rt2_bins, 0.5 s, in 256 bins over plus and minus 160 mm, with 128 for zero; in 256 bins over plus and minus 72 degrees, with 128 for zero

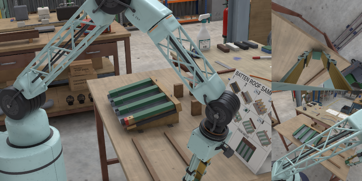R 93 -713 25, 11 32 -94, -95 33 0, 46. Base. Camera -902 -1069 816, 80 46 -38, 47 -88 -6

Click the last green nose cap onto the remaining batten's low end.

0 129 129 133 128 128 128 216 128 128 128
